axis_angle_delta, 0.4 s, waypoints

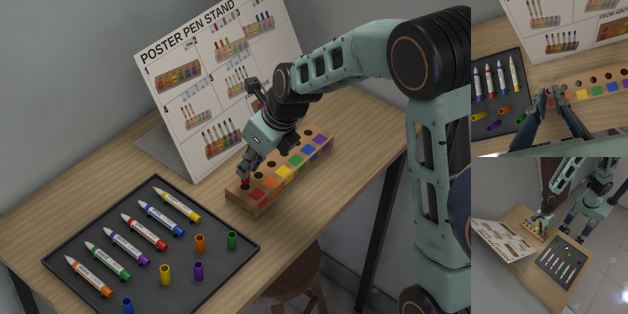R 509 -142 106, 35 1 -94, 0 -100 -1, 17. Camera -75 555 1067, 46 -52 -72, -75 -67 0

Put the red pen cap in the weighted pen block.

position: -0.1 0.0 -0.3; rotation: -0.84 -0.21 -0.50 0.1; gripper: 0.0
